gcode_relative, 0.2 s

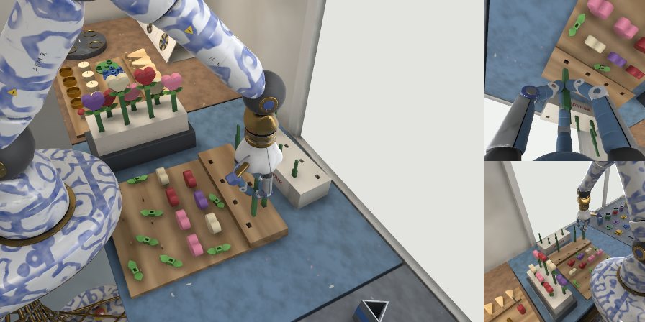R 469 -161 154, 1 -1 -100, 11 99 -1, 5, tips 0 -9 147, 9 5 147, -11 6 147. Base. Camera 131 -592 792, 40 58 -71, 84 -54 4

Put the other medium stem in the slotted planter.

G91 G1 X34.5 Y2.9 Z23.8 A0.0 B0.1 C1.2 S0.0
M100 (middle) 0.6 1.2 -1.1
